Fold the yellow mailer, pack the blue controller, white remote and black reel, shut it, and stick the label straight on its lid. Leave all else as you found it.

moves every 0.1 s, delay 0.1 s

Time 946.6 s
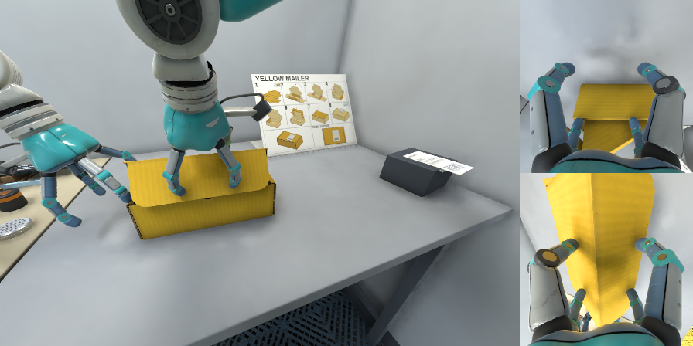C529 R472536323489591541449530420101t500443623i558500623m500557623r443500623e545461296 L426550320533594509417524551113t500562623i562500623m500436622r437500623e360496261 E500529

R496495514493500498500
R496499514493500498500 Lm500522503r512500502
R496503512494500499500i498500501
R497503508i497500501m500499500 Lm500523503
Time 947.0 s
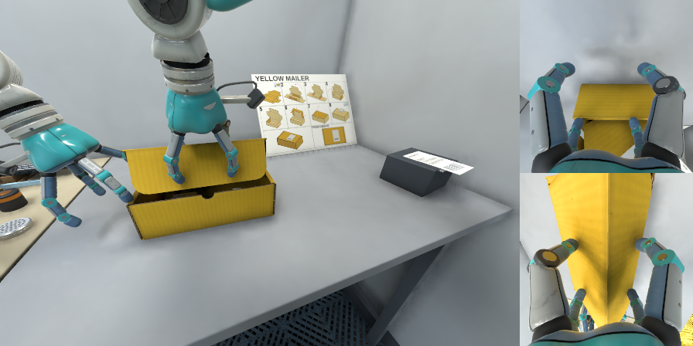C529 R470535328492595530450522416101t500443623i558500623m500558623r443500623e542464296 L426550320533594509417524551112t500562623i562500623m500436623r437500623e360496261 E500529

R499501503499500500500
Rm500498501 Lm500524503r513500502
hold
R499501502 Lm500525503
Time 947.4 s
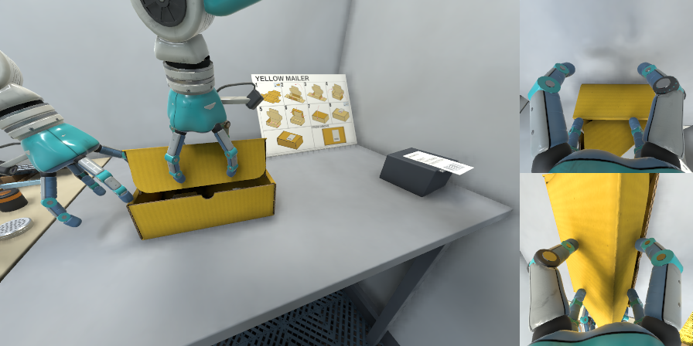C529 R470535329492595529450521416101t500443623i557500623m500557623r443500623e541465296 L426550320533594509417524551112t500562623i562500623m500436623r437500623e360496261 E500529

R499507501501500500500m500498500 Lr514500502
R500512500502500500500i497500500
R501512498502500501500 Lm500526502
R501509496i496500500m500498500
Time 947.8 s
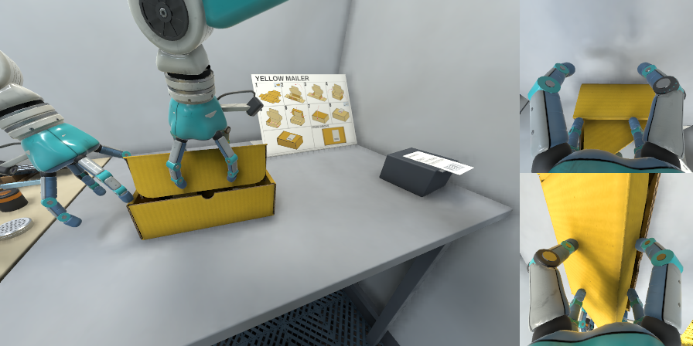C529 R470538328492595530450523417101t500443623i557500623m500557623r443500623e541466296 L426549320533594509417524551112t500562623i562500623m500436623r437500623e360496261 E500529

R502505495499500500500
R502502495497500499500r501500501 Lm500527502r514500502
R501500496i497500501m500498500
Rm500499500
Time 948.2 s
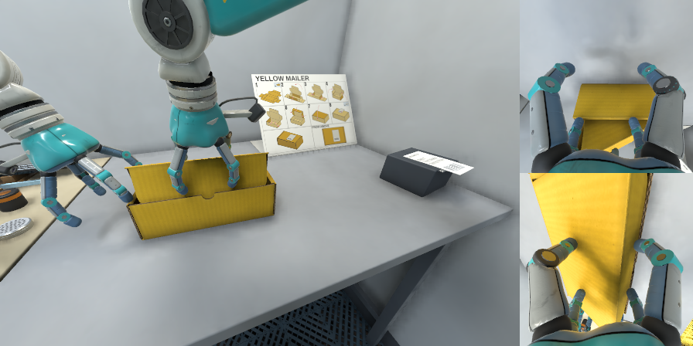C529 R471539326492595530450522416101t500442623i555500623m500556623r441500623e542466296 L426549319533594509417524551112t500562623i562500623m500437623r438500623e360496261 E500529

R500501498t500502500i501500500m500501500r503500501 Lm500527502r514500502
Rt500503500
Ri502500499r504500500 L499510497m500528502r515500502
L498503497
R500501499498500499500t500503501i501500500r505500501 L496496497
R500503498493500498500r505500501 L494492499499500505500m500517500r507500501
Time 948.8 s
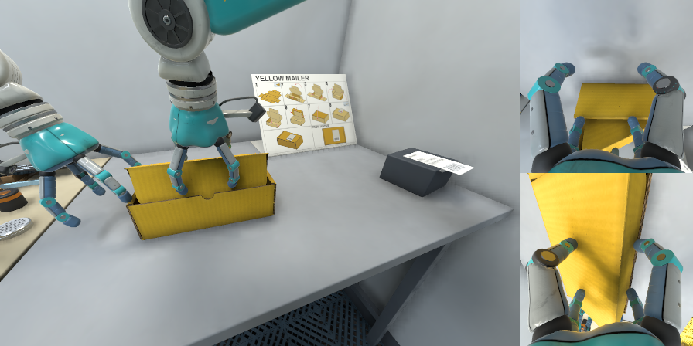C529 R471539326492595529450521416101t500442623i556500623m500556623r442500623e542466296 L425549319532594508417524550096t500562623i562500623m500453625r447500624e360495261 E500529

R500505497490500497500t500503501 L493486501500500504500m500487499r493500499
R501507495490500497500 L492487501500500503500m500479499r489500499
R501508494492500498500t500502500 L492488501500500503500m500480498r489500498
R501509494494500498500r504500500 L492488500
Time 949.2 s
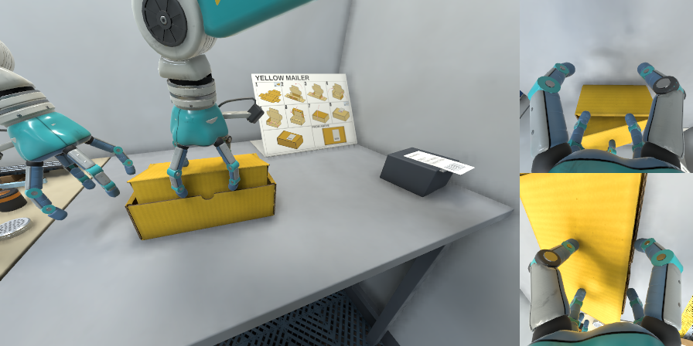C529 R471541325495598518450514414099t500444624i557500623m500556623r443500623e540469295 L423545319528596507416521550098t500562623i562500623m500450625r445500624e360492261 E500529

R501509495495500498500 L492490499r497500499
R501508496495500499500 L493492498
R500507497495499499500t500499500 L494494498
R500507499496500498500t500498500 L494495498499500501500m500499500
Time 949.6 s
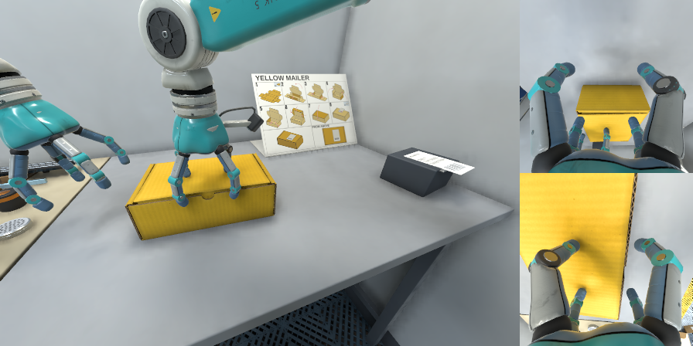C529 R472545323497599510450507413098t500445623i557500623m500556623r445500623e539473295 L420541319526596508416519550109t500561623i562500623m500439623r439500623e359489260 E500529

R500506499496500498500r499500500 L494495498
R501507499 L496497499500500500500
hold
Rt500498500r498500501
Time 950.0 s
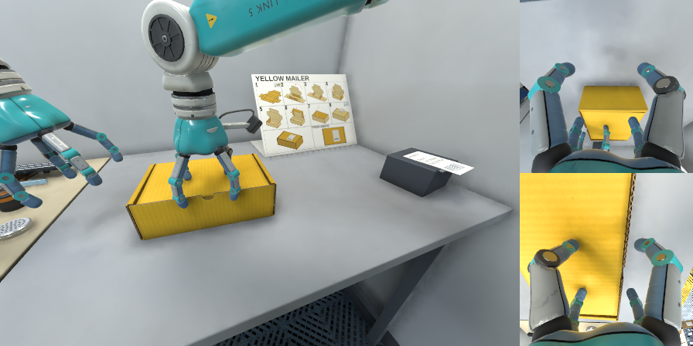C529 R471546323498600507451505413099t500444623i557500623m500556623r445500623e538474295 L417540319526596507416519550110t500562623i562500623m500438623r439500623e358488259 E500529

hold
Rr497500501
hold
Rt500497500 L499500501
Rr496500501 L499500502
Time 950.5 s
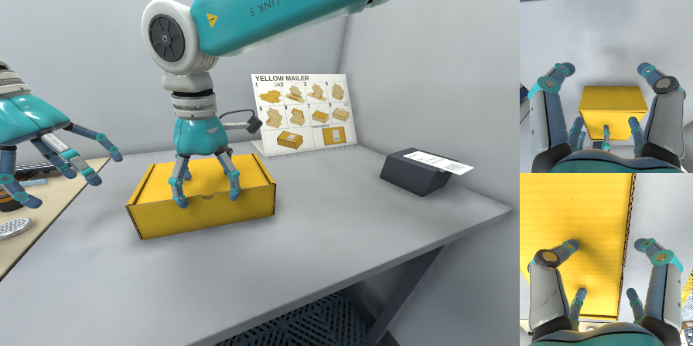C529 R471546323498600507451505413099t500444623i557500623m500556623r445500623e538474295 L417540319526596507416519550110t500562623i562500623m500438623r439500623e357488259 E500529

hold
Rr495500501
Rt500497500
Rt500498500i499500500m500499500r498500501 Lt500499500i498500500m500501500r501500500
R502496499t500509500i491500500m500491500r509500500 L500495500t500495500i494500500m500506500r505500500
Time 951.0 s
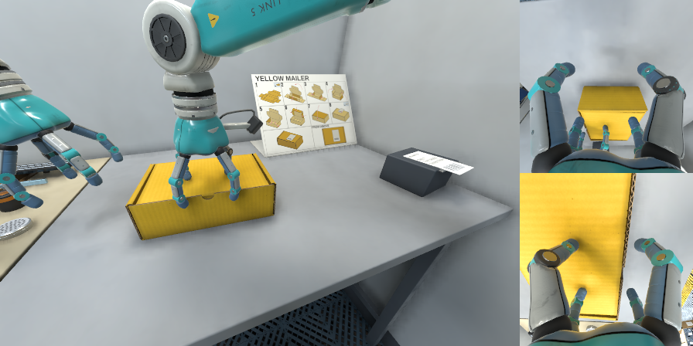C529 R471546323498600507451505413100t500444623i557500623m500556623r445500623e538474295 L417540319526596507416519550110t500562623i562500623m500438623r439500623e358488259 E500529

R504479499498499498500t500512500i488500500m500488500r511500500 L500489500r505500500
R509469501500496498500i488500500m500488500 L501485500t500496500i494500500m500506500r506500500
R517474500502494498500t500506500i489500500m500489500r510500500 L501485499t500498500i494500500m500506500r506500500
R532484501505489497500t500504500i495500500m500495500r505500500 L501488500500500501500t500498500i494500500m500506500r506500500
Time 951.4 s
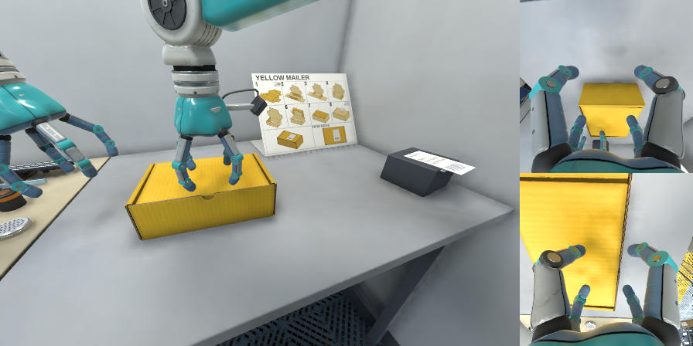C529 R476537323500600507455506411075t500455623i544500623m500543623r456500623e543468296 L418535319526596507416519550098t500556623i554500623m500445623r445500623e358486260 E500529

R550490503508483496500t500504500i495500500m500495500r505500500e548476507 L501492501t500498500i494500500m500506500r506500500
R562491504509479495500t500504500e557477505 L502494501t500497500i494500500m500506500r506500500
R566490503509478495500t500505499i491500499m500491499r509500499e561479500 L502495500500500501500t500496500i494500500m500506500r505500500
R565490503510478495500t500515496i478500494m500478494r522500494 L502496500t500496500i495500500m500506500r505500500
